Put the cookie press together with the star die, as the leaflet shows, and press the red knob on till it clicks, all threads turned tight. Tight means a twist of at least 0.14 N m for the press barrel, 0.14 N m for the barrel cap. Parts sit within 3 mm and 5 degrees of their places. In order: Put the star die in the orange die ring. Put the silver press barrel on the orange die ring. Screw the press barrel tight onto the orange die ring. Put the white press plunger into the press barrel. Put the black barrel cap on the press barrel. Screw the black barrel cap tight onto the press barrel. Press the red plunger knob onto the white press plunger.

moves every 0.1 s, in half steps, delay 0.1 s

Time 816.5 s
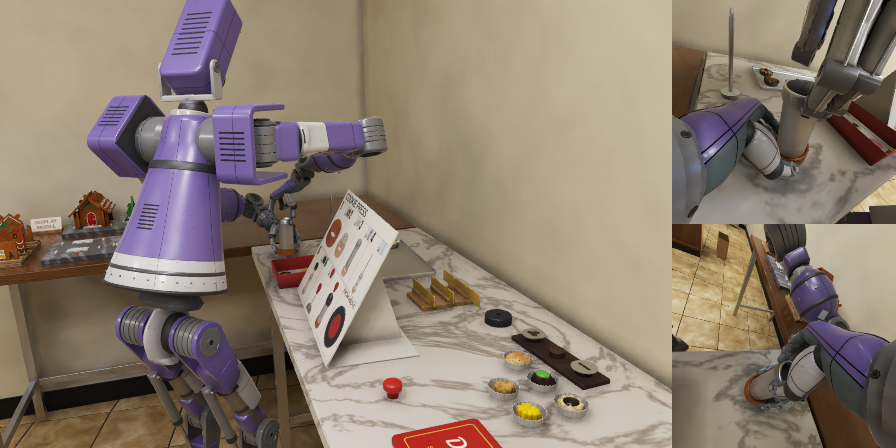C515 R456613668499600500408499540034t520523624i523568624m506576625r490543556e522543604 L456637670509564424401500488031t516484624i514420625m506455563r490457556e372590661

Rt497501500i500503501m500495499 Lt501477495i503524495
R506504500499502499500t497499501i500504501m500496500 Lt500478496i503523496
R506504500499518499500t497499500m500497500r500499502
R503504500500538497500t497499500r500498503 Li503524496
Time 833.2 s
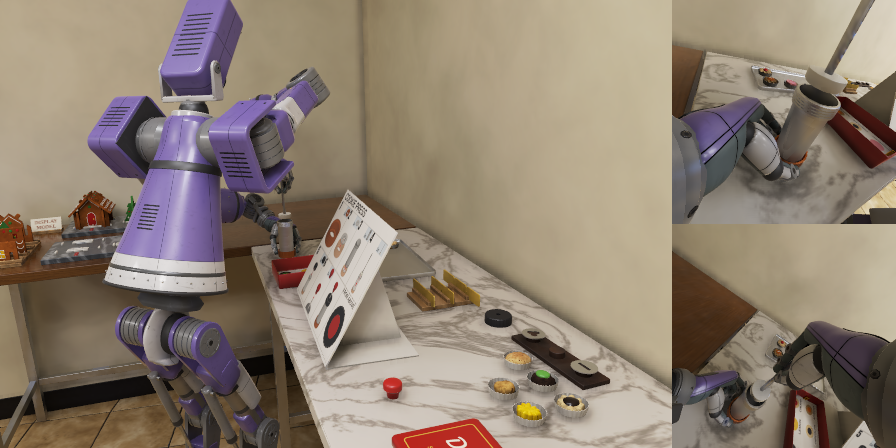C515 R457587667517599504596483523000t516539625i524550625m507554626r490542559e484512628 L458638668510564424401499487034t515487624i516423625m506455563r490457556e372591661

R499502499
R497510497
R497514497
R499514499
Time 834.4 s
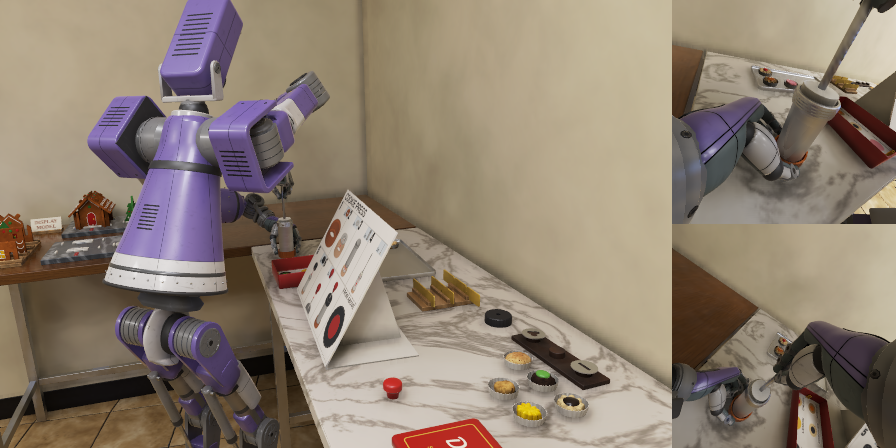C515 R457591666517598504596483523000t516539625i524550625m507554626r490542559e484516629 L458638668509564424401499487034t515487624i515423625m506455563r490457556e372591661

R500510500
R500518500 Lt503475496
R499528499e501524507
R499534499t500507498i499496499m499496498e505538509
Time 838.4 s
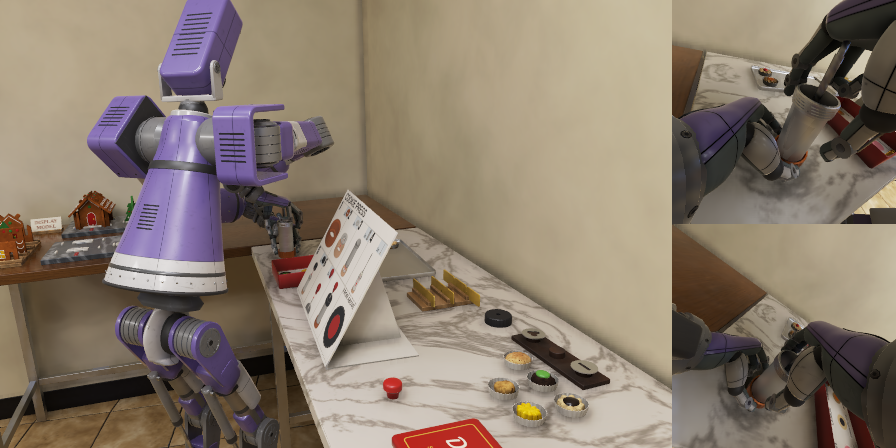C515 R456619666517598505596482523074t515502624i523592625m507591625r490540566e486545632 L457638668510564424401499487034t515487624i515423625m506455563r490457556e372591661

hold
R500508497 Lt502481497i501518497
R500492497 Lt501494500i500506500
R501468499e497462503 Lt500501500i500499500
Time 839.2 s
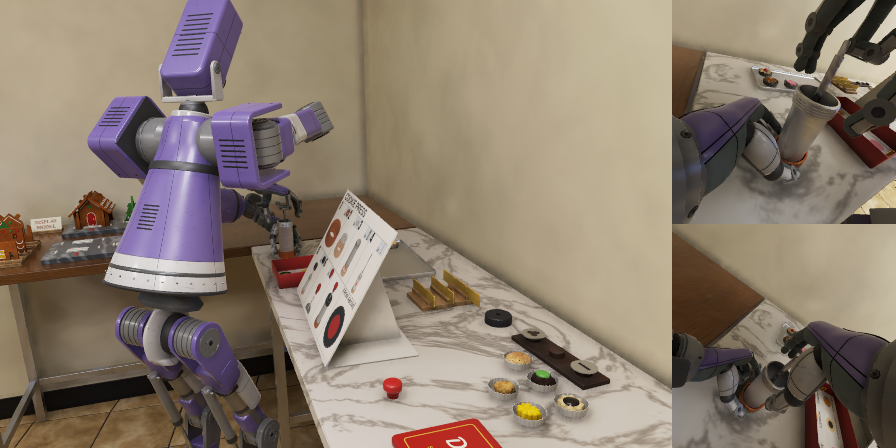C515 R456607666517599505596483523074t515502624i523592625m507591625r490540566e485532632 L457637669510564424401500487038t515490625i515420626m506455563r490457556e371591661

R500446500e499448493 L495474534t500509500i500489500m500501506r500501505
R500450500e498450491 L495464542t500507500m500502507r500501505
R500464500e495464494 L494464538m500501507r500501506
R500482500 L498462521t500501500m500500505r500501505
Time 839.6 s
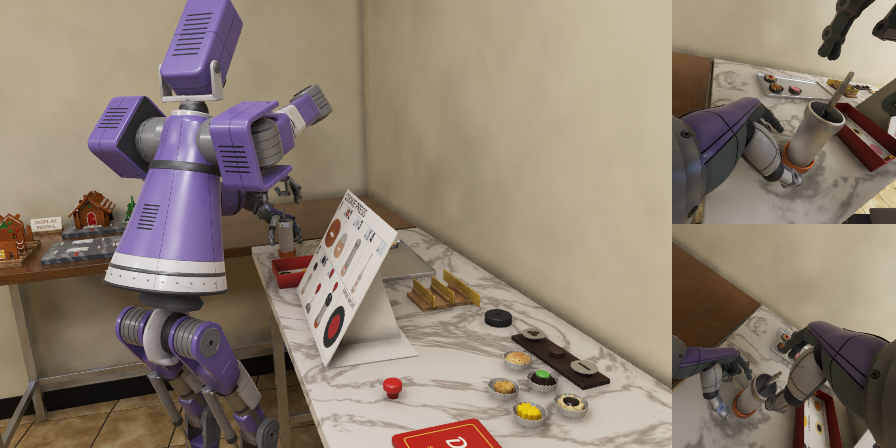C515 R457597666517598504596483523074t515502624i523592625m507591625r490540566e485521631 L456630676510564424401500487050t515498625i515409626m506457570r490459562e373586665

L500454508m500500504r500501504
L501436501m500500502
L500418500
L500404500r500500501
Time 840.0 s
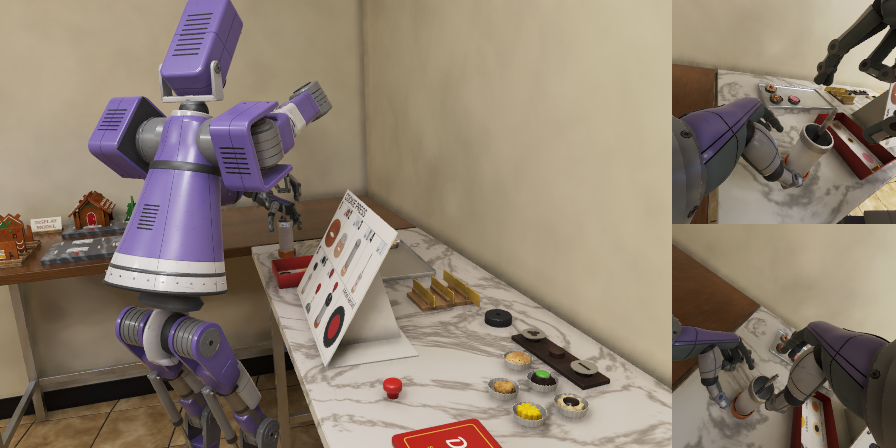C515 R457596666517599504596483523074t515502624i523592625m507591625r490540566e485521630 L456614678509564424401499487051t515498625i515409626m506457574r490460565e370582668

L500398500e482462522
L500400500
L500414500
L501432499
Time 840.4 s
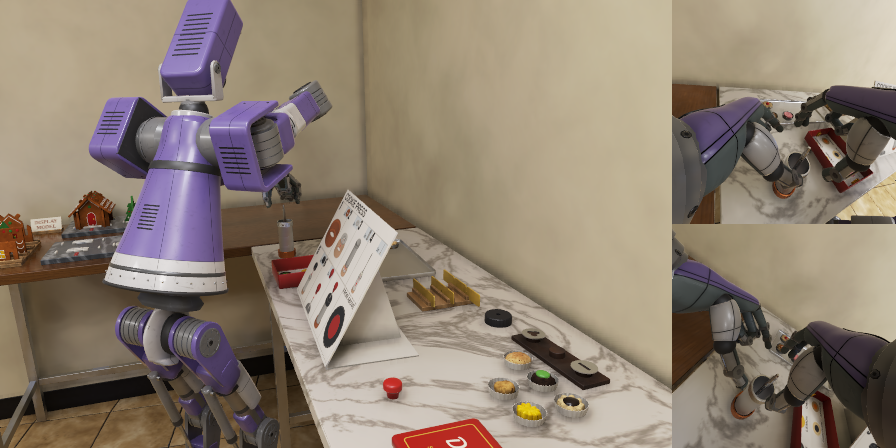C515 R457596666517599504596483523074t515502624i523592625m507591625r490540566e485521630 L456593678509564424401499487051t515498625i515409626m506457574r490460566e367575672

L501450501
L500476500
L500494500
hold
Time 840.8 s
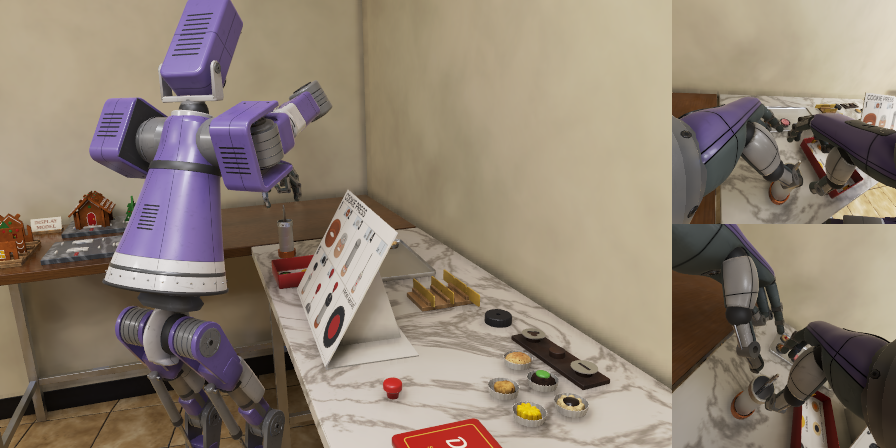C515 R457596666517599504596483523074t515502624i523592625m507591625r490540566e485521630 L457588678509564424401499487051t515498625i515409626m506457574r490460566e367572673

hold
B498498500
B492493500
B484487500
B476480500
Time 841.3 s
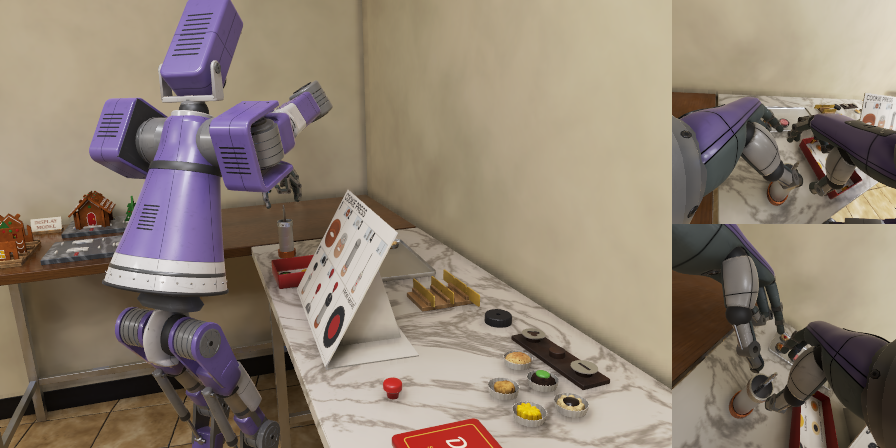C515 R457596663517599504596483523074t515502624i523592625m507591625r490540566e486521626 L457589674509564424401499487051t515498625i515409626m506457574r490460566e368572669

B469474500
B464469500
B461467500
B460467500
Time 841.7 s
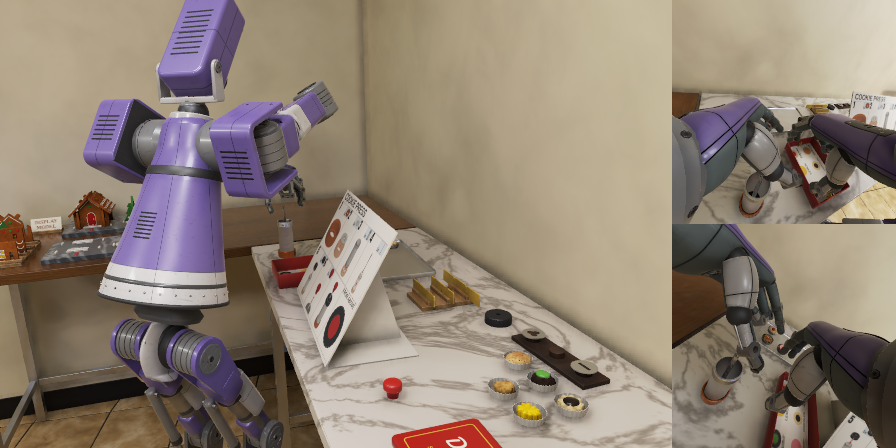C515 R462596643517599504596483523074t515502624i523592625m507591625r490540566e490521607 L462588654509564424401499487051t515498625i515409626m506457574r490460566e373572650

B462468500
B465471500
R500500503 B469474500
B475480500
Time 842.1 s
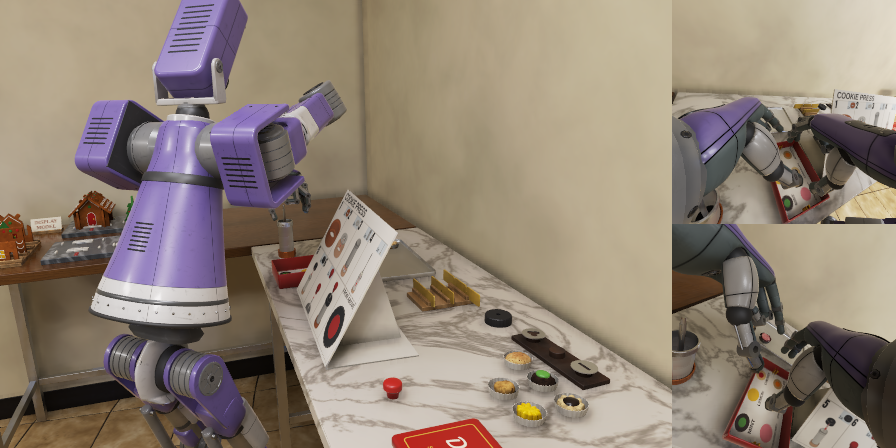C515 R467596622517599504596483523074t515502624i523592625m507591625r490540566e495521587 L467588634509564424401499487051t515498625i515409626m506457574r490460566e377572630

B483486500
B492493500
hold
hold
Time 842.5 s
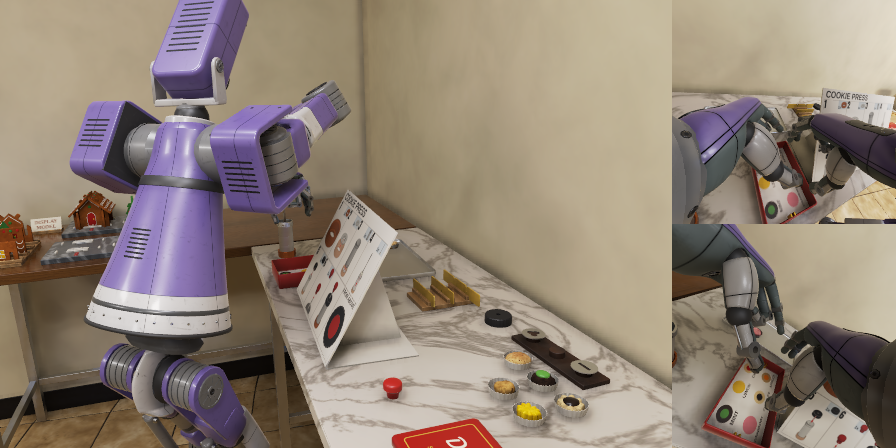C515 R468596616517599504596483523074t515502624i523592625m507591625r490540566e496521581 L468588628509564424401499487051t515498625i515409626m506457574r490460566e379572624

hold
hold
hold
hold
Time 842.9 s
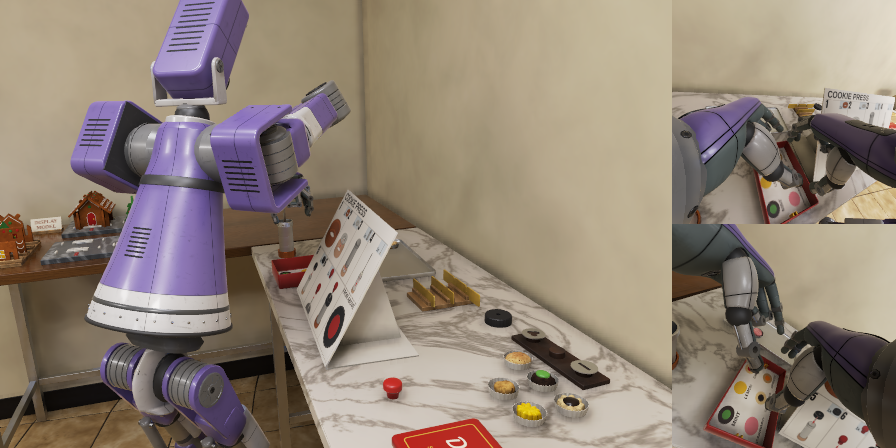C515 R468596617517599504596483523074t515502624i523592625m507591625r490540566e496521581 L468588628509564424401499487051t515498625i515409626m506457574r490460566e379572624

hold
R521496502500498500500
R548492505500496500500
R579498510500494503500
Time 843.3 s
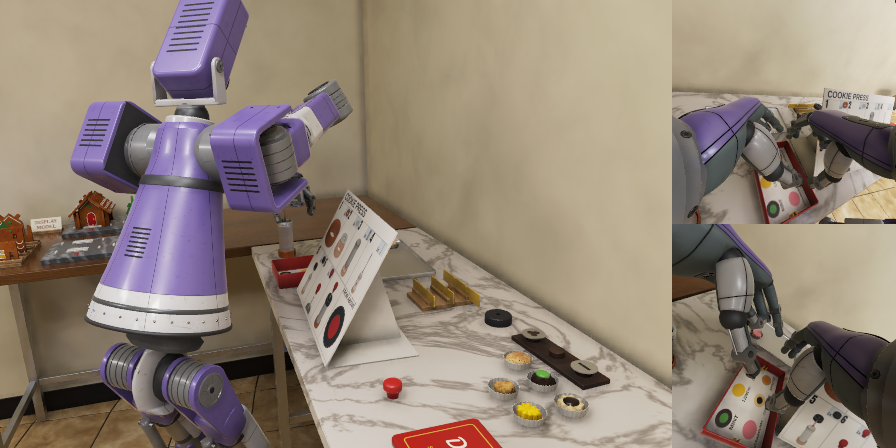C515 R473595617517598505595483524074t515502624i523592625m507591625r490540566e500519579 L468588628509564424401499487051t515498625i515409626m506457574r490460566e379572624

R601508511498492504500t500502500i500498500m500498500
R614514513500492503500t500506500
R617518513500492503500t500502500
R618518514499490501500
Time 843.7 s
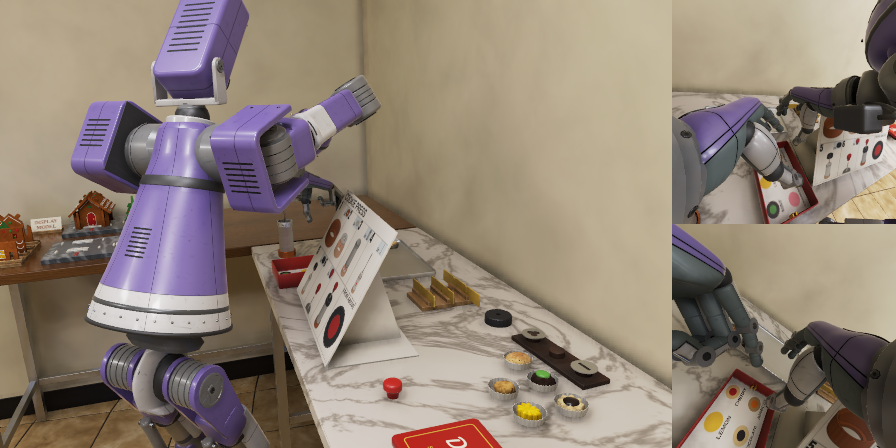C515 R500599620513599504594486531069t515505624i523590625m506590625r490540566e517519568 L468588628509564424401499487051t515498625i515409626m506457574r490460566e379572624

R621518515499490501500
R620518513500492503500
R617518513500492503500e557526441
R620518513500490503500e551532443
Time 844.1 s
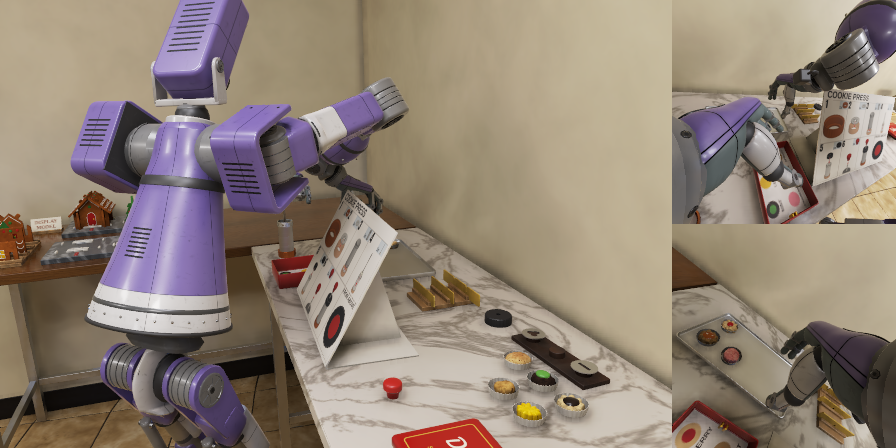C515 R526602623511599504592489538070t515505624i523590625m506590625r490540566e531522555 L468588628509564424401499487051t515498625i515409626m506457574r490460566e379572624

R618518514500490503500e544536447
R620520513500492503500e536540454
R620518510500492503500
R618520493500490503500
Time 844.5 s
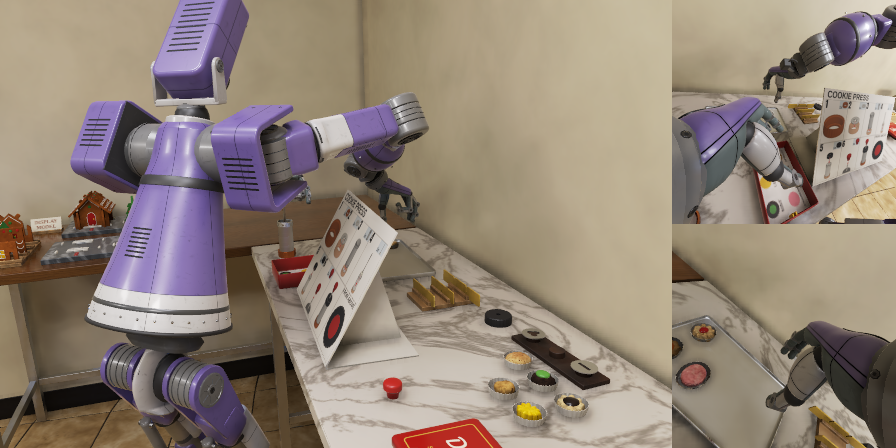C515 R549606625508600504590491543070t515505624i523590625m506590625r490540566e539529545 L468588628509564424401499487051t515498625i515409626m506457574r490460566e379572624

R611522470500488503500
R587520438500488503500e534526421
R567520410499490501500e535524398
R546520393499492501500e527514389
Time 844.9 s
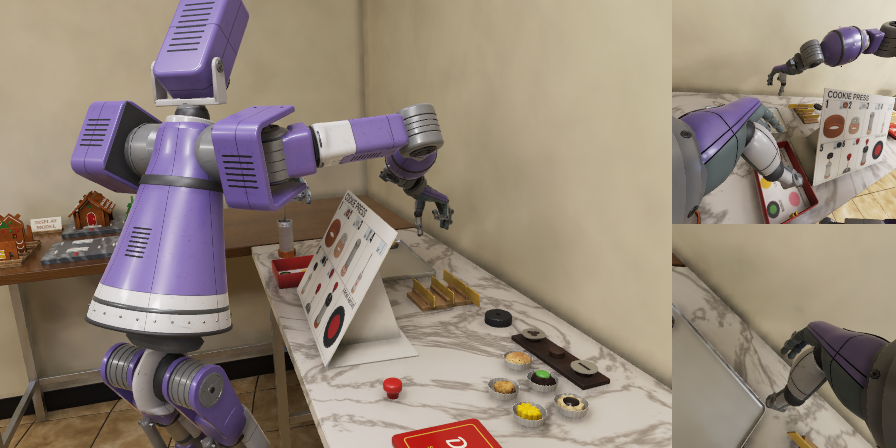C515 R570612609506600503585493552070t515505624i523590625m506590625r490540566e545534528 L468589628509564424401499487051t515498625i515409626m506457574r490460566e379573624

R534518386500492503500e519518378
R528516385500490503500e509522376
R528520385497490503500
R530520384497492503500
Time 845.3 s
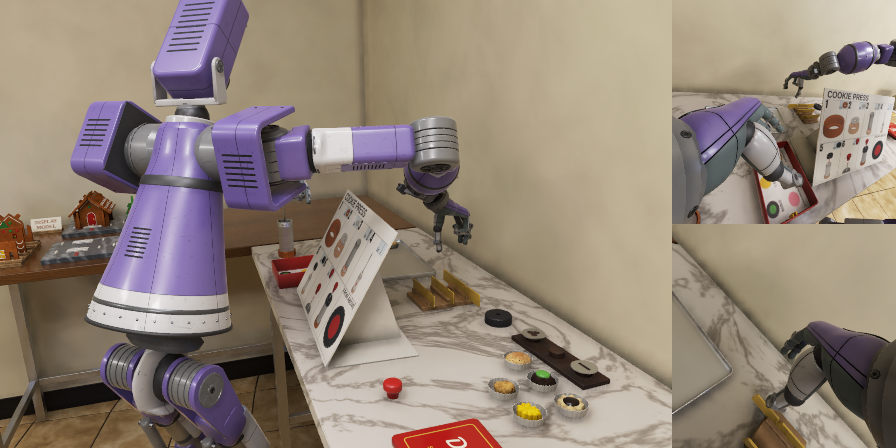C515 R576615584504600502581495558070t515505624i523590625m506590625r490540566e547538502 L468588628509564424401499487051t515498625i515409626m506457574r490460566e379573624

R529518383498492504500
R529518383498492504500
R528518388499492501500
R528518388499490501500
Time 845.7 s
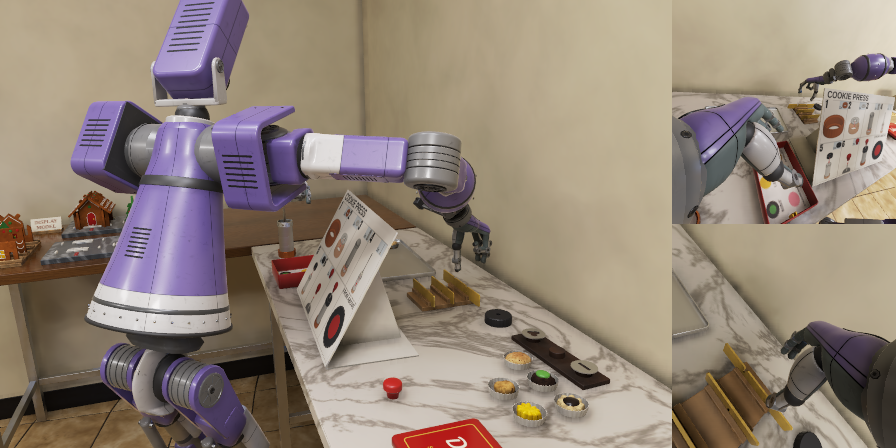C515 R582619558502600502577497563070t515505624i523590625m506590625r490540566e541542478 L468588628509564424401499487051t515498625i515409626m506457574r490460566e379573624

R528520385497490503500
R528522391497492503500
R525528399497492503500e467506449
R518532430e480502472
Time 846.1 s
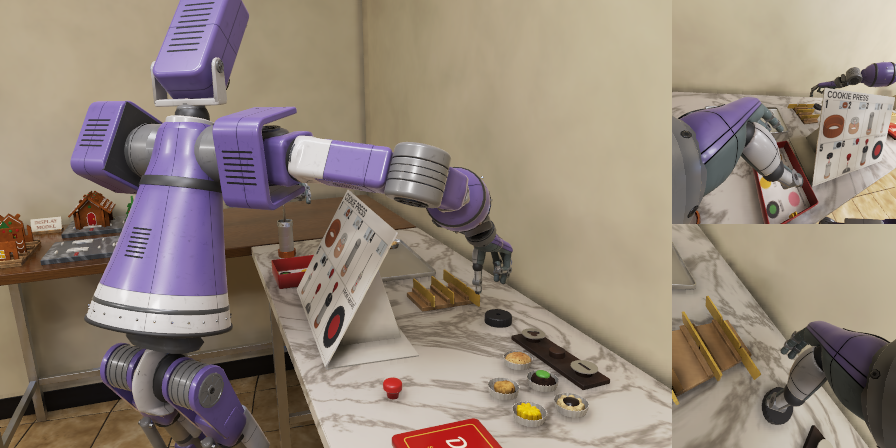C515 R587625535500600500573500568070t515504624i523590625m506590625r490540566e532544463 L468588628509564424401499487051t515498625i515409626m506457574r490460566e379572624

R512532462e497494497
R505522482499498501500e503492503
Re501498501
R500500500
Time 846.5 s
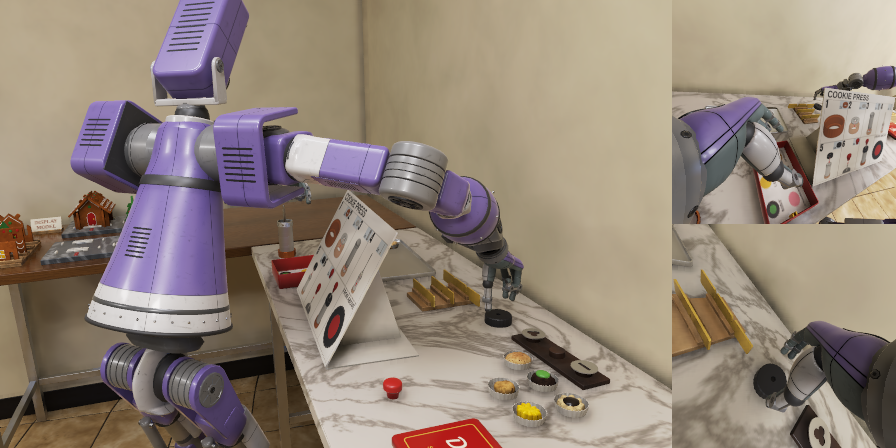C515 R588628532500600500573500569070t515504624i523590625m506590625r490540566e532543463 L468588628509564424401499487051t515498625i515409626m506457574r490460566e379572624

R500502500
hold
hold
hold
R500518500e508494512
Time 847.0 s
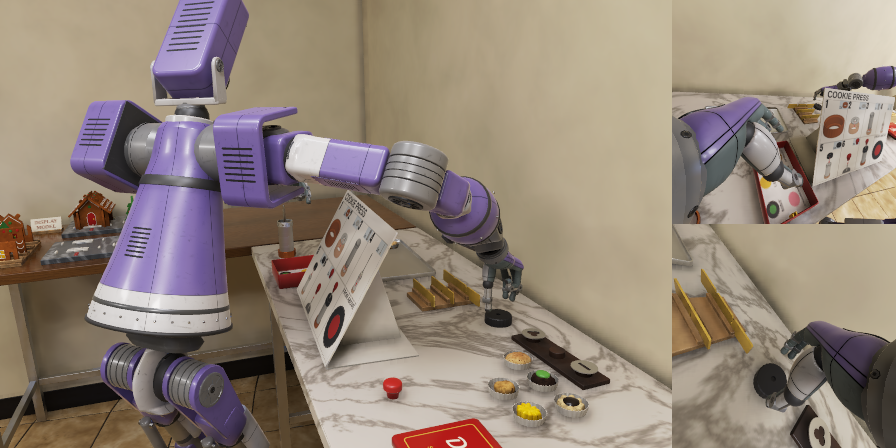C515 R588629532500600500573500569070t515504624i523590625m506590625r490540566e532543463 L468588628509564424401499487051t515498625i515409626m506457574r490460566e379572624

R500536500t500504500i500498500m500497500e516492523
R500542500499500499500t500506500i500492500m500492500e517494525
R500538500i500490500m500495500e516498523
R499522499t500505500i500495500m500495500
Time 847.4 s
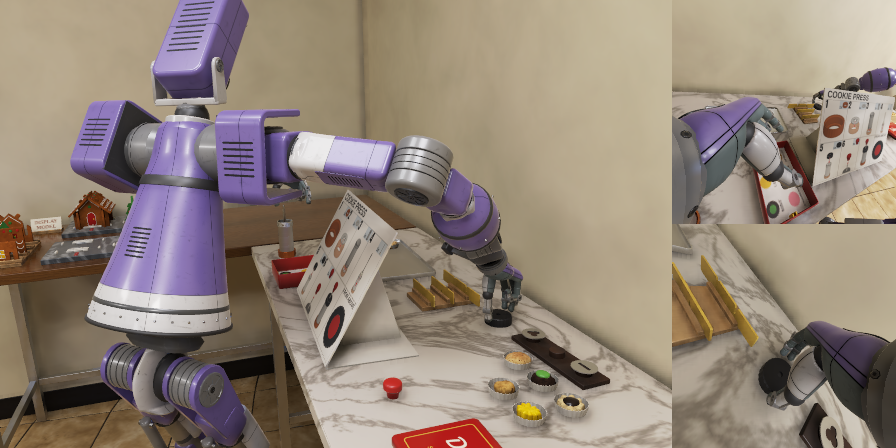C515 R588637532500600500573500569059t515509624i523583625m506584625r490540566e536542468 L468588628509564424401499487051t515498625i515409626m506457574r490460566e379572624

Rt500501500i501500500m500499500
Rt501516499i500494500m500492499r500500499
Rt502531494i499485498m499485496r500500497
R501496501t503542488i498479496m499479494
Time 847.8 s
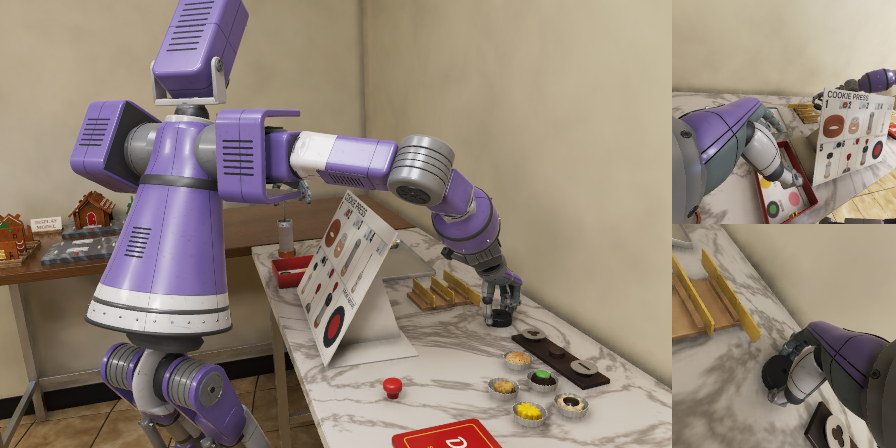C515 R588637532500600499573500569052t516514624i524581625m506581625r490540564e536542469 L468588628509564424401499487051t515498625i515409626m506457574r490460566e379572624

R501482501t503538490m500481495r500500497
R500464500t502535491r500500497
R499442499t501527494i498485498m500485497
R500426500t501520497i499489499m500490498r500500497
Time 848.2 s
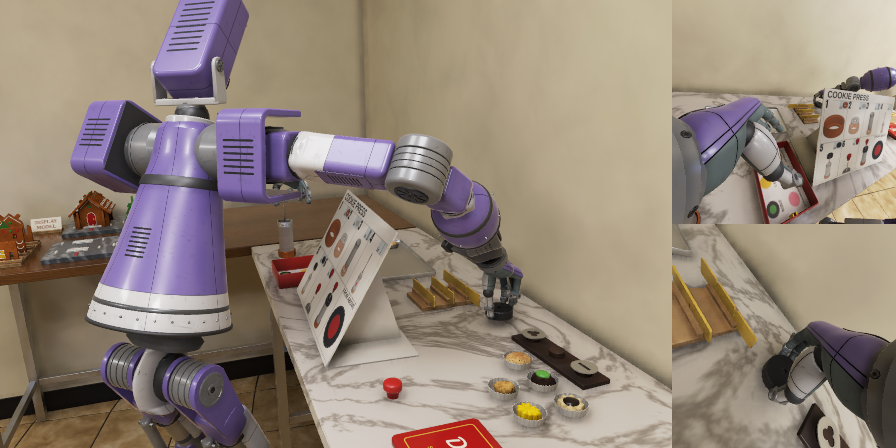C515 R588630532500600500573500569051t515514624i524580625m506580625r490540561e534541465 L468588628509564424401499487051t515498625i515409626m506457574r490460566e379572624

R500420500t501515498i499492499m500492499
R499424501t501511499i499494500m500494499r500501497
R499442501t501508499i499495499m500495499
R500460500t500507500i499496500m500496500r500501499
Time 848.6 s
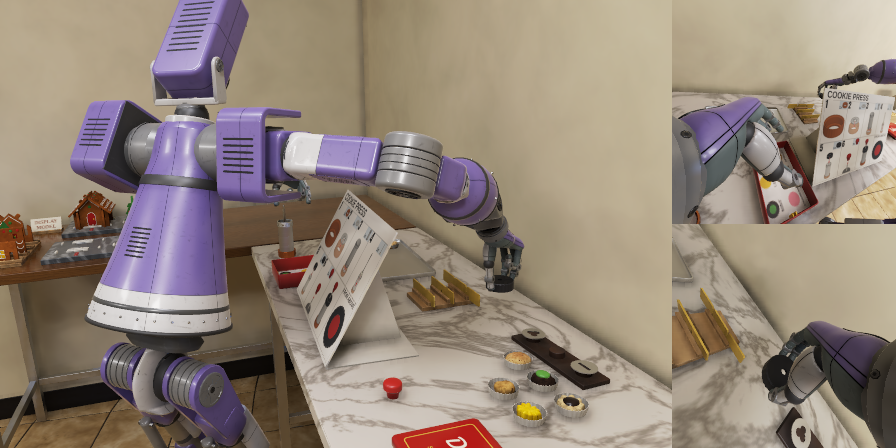C515 R588614532500600499573500569053t515512624i524580625m506581625r490541557e529538459 L468588628509564424401499487051t515498625i515409626m506457574r490460566e379572624

R501478501t500509499i499495499m501495499r499502500
R500492500t501515499i499493500m500493499
R500498500t501523496i499489499m500489498
Rt502527495i499487498m500487497r500500499
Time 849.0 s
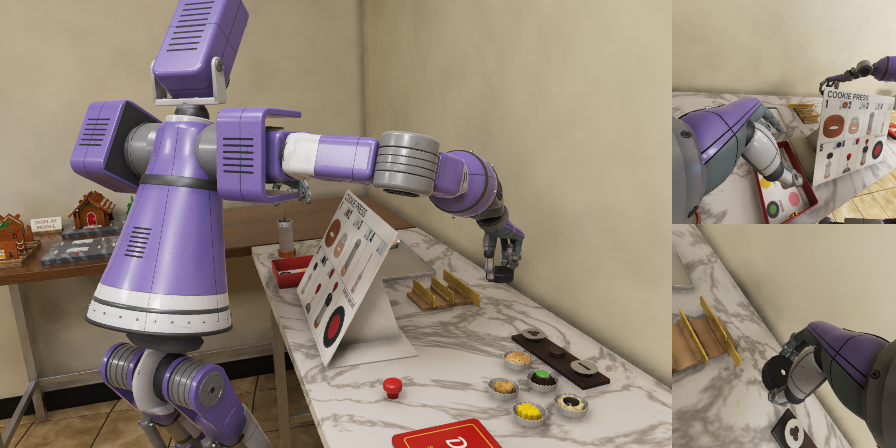C515 R588611532500600499573500569052t515513624i524580625m506580625r489543557e529538459 L468588628509564424401499487051t515498625i515409626m506457574r490460566e379572624

Rt502525495m500488497
Rt501521497i499489499m500489498r500500499
Rt501517497i498491499m500491498
Rt501514498i498493499m500493498
Rt500510499i499495499m501495499 B501501500
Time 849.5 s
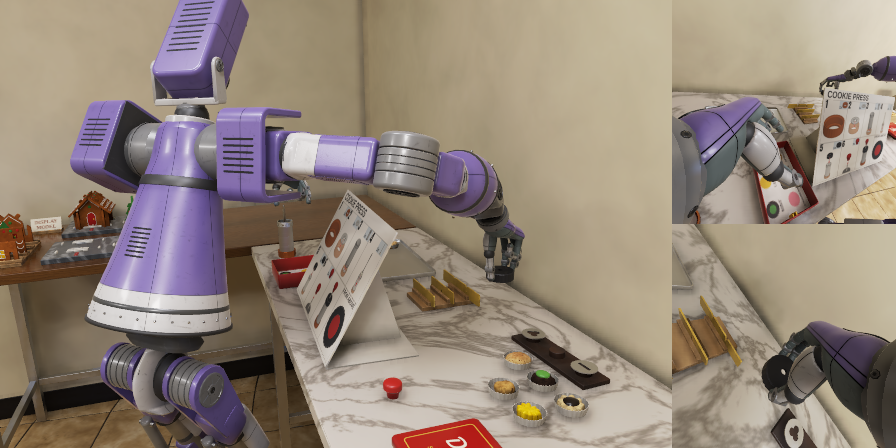C515 R588611532500600499573500569052t515513624i524580625m506580625r489543556e529538459 L468588628509564424401499487051t515498625i515409626m506457574r490460566e379572624

B504504500
Rt501515499i499493500m501493499 B511510500
Rt501520497i499491499m500491498 B519517500
Rt501521497i499490499m500490498 B526523500
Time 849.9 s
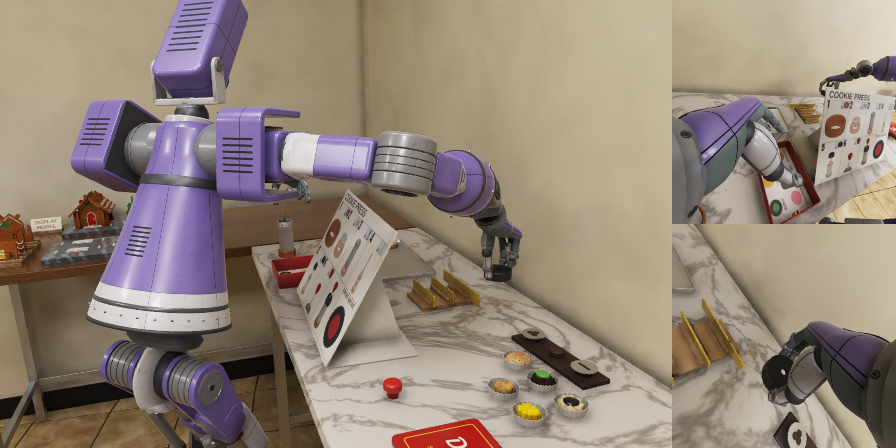C515 R587611537500600500573500569053t515513624i524580625m506581625r489543556e527538464 L467588633509564424401499487051t515498625i515409626m506457574r490460566e377572630

B531528500
Rt501519497m500491498 B535531500
Rt501517498i498491500 B537533500
Rt501516498i498492499m500492499 B537534500
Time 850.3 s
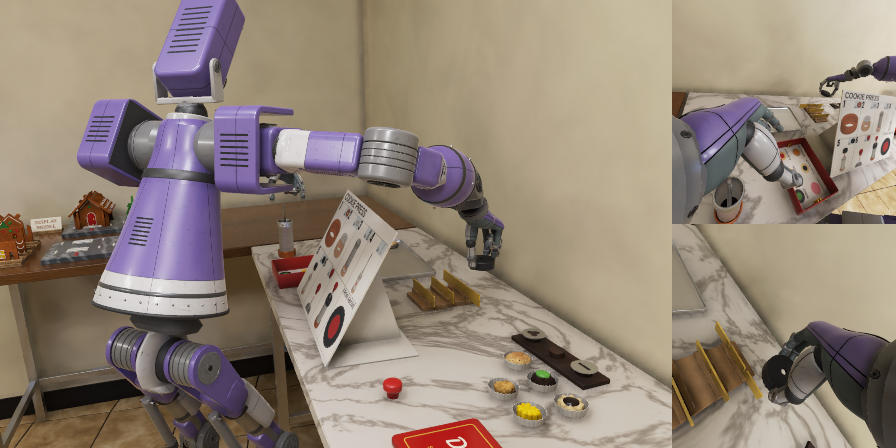C515 R582611557500600500573500569052t515513624i524580625m506581625r489543556e522538484 L461588653509564424401499487051t515498625i515409626m506457574r490460566e372572649

Rt501515498 B535532500
Rt501514498i499493499m500493499 B532529500
B527524500
B520518500
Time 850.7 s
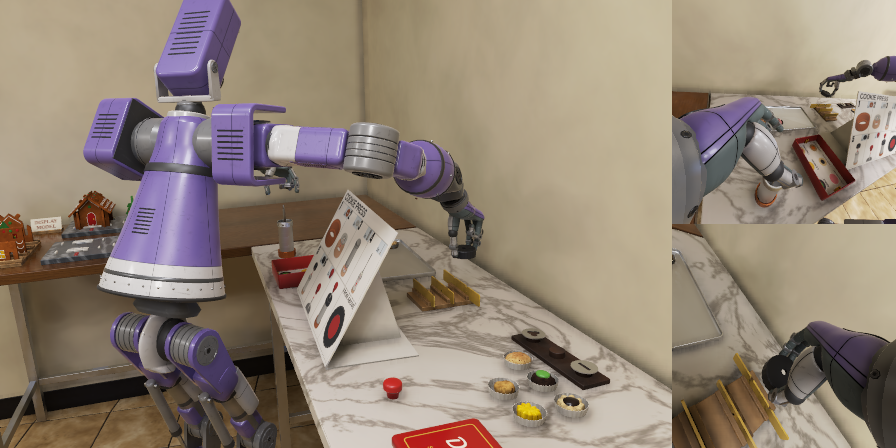C515 R576611576500600499573500569053t515512624i524580625m506581625r489543556e517538502 L456589672509564424401499487051t515498625i515409626m506457574r490460566e367572667

Rt501516498i499492499m500492498 B513512500
Rt502517498 B505505500
hold
hold
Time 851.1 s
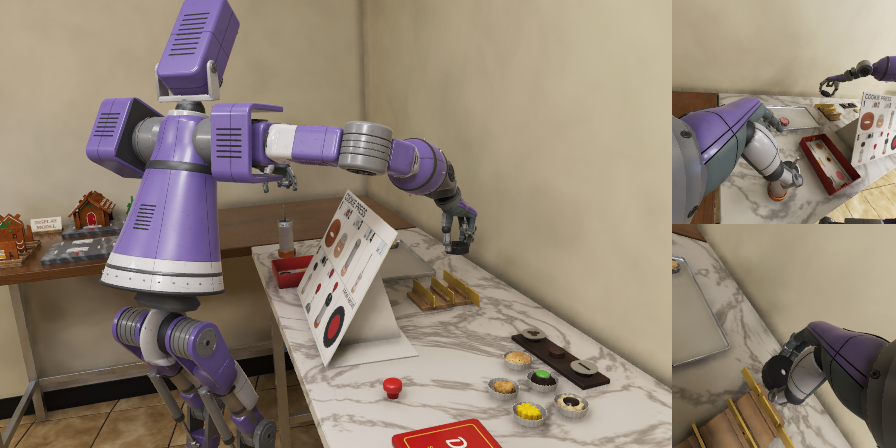C515 R575611580500600499573500569052t516512624i524580625m506580625r489543556e516538507 L455588677509564424401499487051t515498625i515409626m506457574r490460566e366572672

hold
Rt500518498i499491499
hold
hold
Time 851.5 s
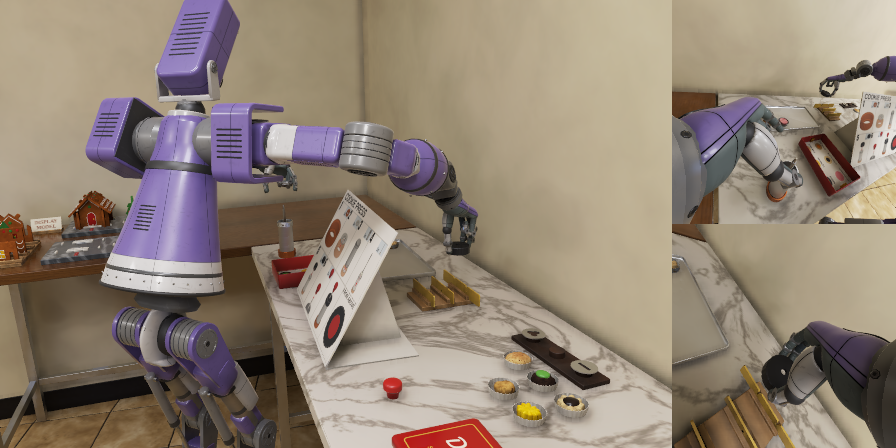C515 R575611580500600499573500569052t515513624i524580625m506580625r489543556e516538507 L455588676509564424401499487051t515498625i515409626m506457574r490460566e366572672

Rt501517498i499492499
hold
Rt501516498
R499498501m501493499 L500502500t500499500i500501500
R490484507t501515498i499493499 L500516503t500491500i500508500r500500499
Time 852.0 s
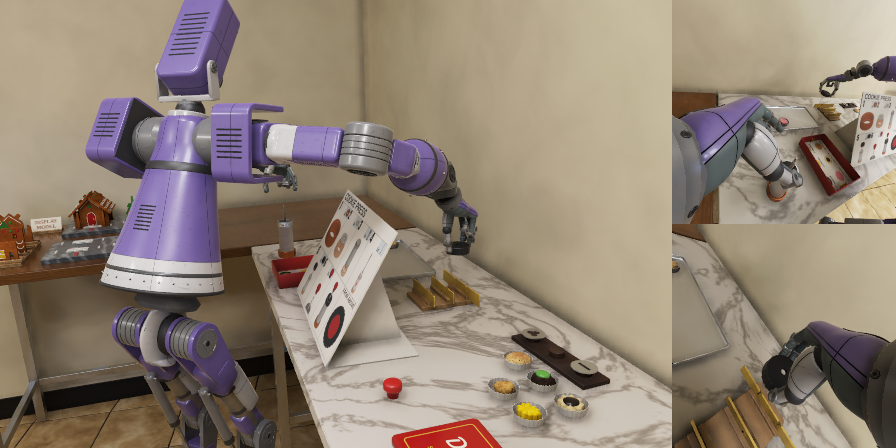C515 R575611580500600499573500569053t515512624i524580625m506580625r489543556e516538507 L455589676509564424401499487050t515498625i515410626m506457574r490460566e366572672

R475470517 L500534506t500499500i500500499r500501500
R450468537 L500558508t501489500i501510500r500500499
R427472553500498500500 L501576513t500503500i500496500r500500501
R413478562t501517498i499492500m500492499e505506506 L501586516
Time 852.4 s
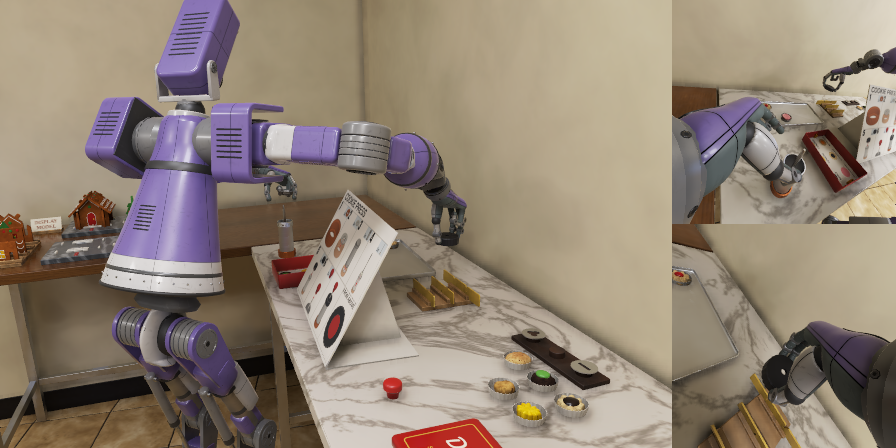C515 R565605587501600500572500569053t515513624i524580625m507581625r489543556e515537506 L455600678509564424401499487040t515491625i515416626m506457574r490460566e368576670

R406482569e513512515 L501594516
R404484570500498500500i499491499m500491498 L502590514
R407484568t501516498m500492498 L501578513501500499500
R403484569500498503500t501515498i499492499 L499562511
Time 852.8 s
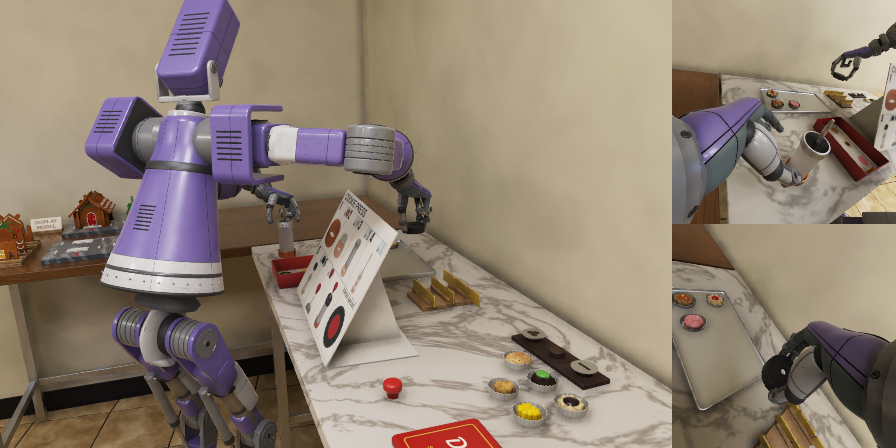C515 R544601603501600500572499570052t515513624i524580625m506580625r489543556e519539511 L455619681510564424401500487048t515496625i515410626m506457574r490460567e374582667

R406486569500498503500t501514499m500493499 L500544508
R404484570i498493500 L501526504
R406484569500498500500
R403484569
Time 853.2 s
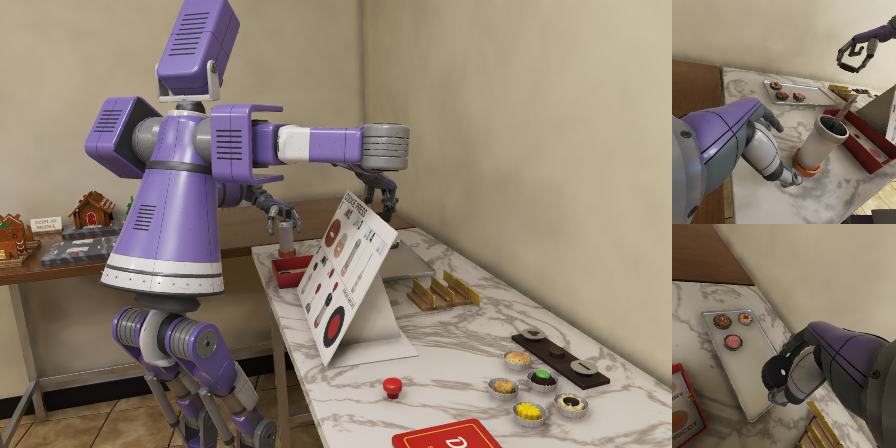C515 R521597620501600500571500571053t515512625i523580626m506580626r489543556e529540529 L455626682510564424401500487048t515496625i515410626m506457574r490460567e377583666

R405486567e535500625
R406486569501498501500e523498633
R409484569e510498639
R405486567499498501500t501516498i499492499
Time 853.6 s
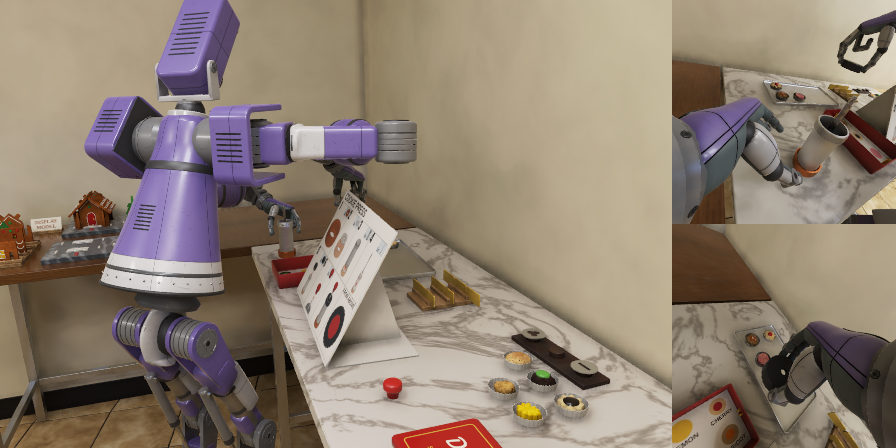C515 R503594633500600500570500571053t515512625i523580626m506580626r489543556e534540558 L455625682510564424401500487048t515496625i515410626m506457574r490460567e377582666

R405484567
R405482567500498500500
R406484569501496501500
R404484570t500514498i499493499
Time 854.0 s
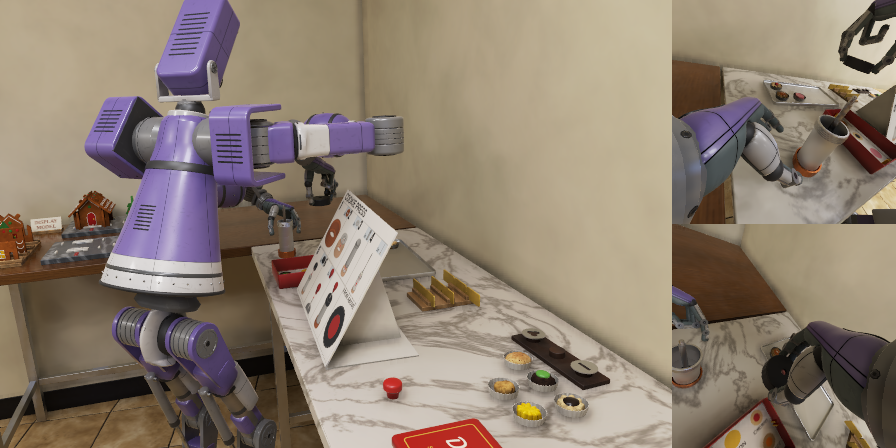C515 R479590650500600500569500572053t515512624i524580626m506581626r489543556e528540589 L455625682510564424401500487048t515496625i515410626m506457574r490460567e377583666

R403486569e429476618
R406492566500498500500m500494499e424464604
R416500559m500493498e429480583
R443514541t501516498
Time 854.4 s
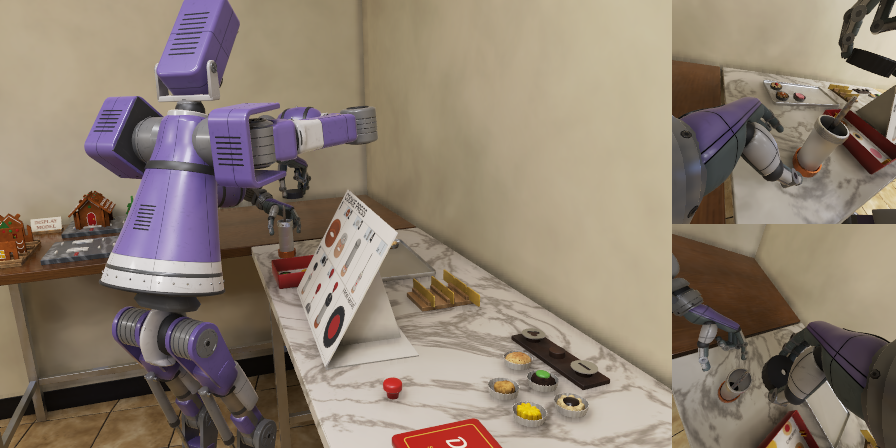C515 R462589663500600500569500573053t515512624i524580626m506581625r489543556e512535612 L455625683510564424401500487048t515496625i515410626m506457574r490460567e377582666

R469524523i499492499
R487520509501498501500t501517498m501492499
R494510503t501518498i499491499
hold
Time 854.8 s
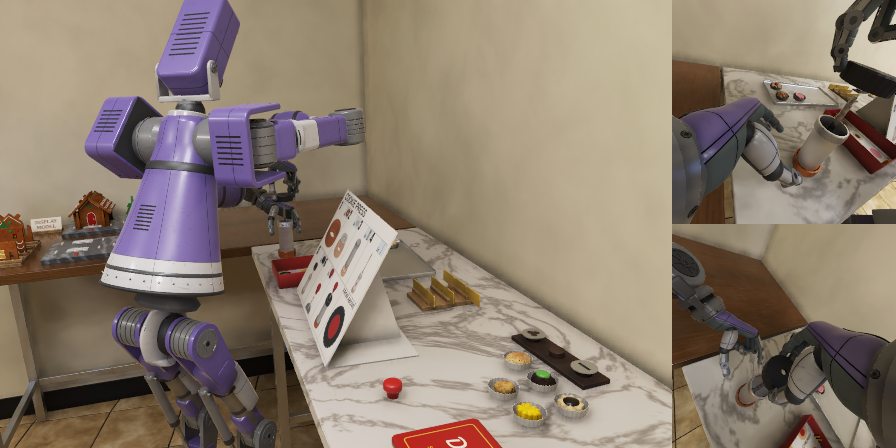C515 R457592666500600500568500573053t515513624i524580626m506581625r489543556e509537616 L455625682510564424401500487048t515496625i515410626m506457574r490460567e377583666

R500500500t501517498
hold
Rt501515498i499493499m500493498
Rt501514498
Rm500493499
